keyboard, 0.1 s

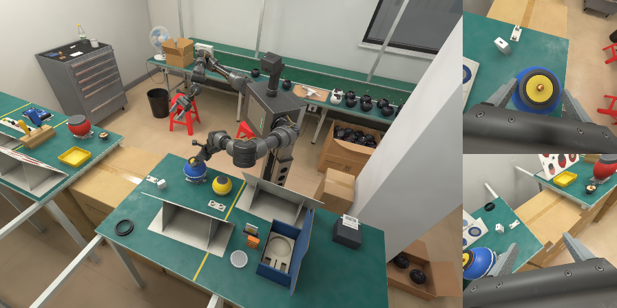R -319 860 1266, -62 64 -46, -59 0 80, 89. L -158 975 973, -54 81 24, 40 0 92, 88. Base. Camera 1140, 4 68 73, 100 -5 0

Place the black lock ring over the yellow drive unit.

L> r5 z6
